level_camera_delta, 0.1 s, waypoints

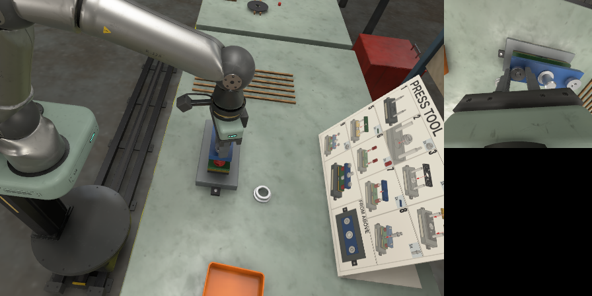R 48 525 409, 0 100 0, -21 0 98, 31. Base. Camera 649, 7 79 61, 100 -9 0

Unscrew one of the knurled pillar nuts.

R501501500500442500490 B500500500
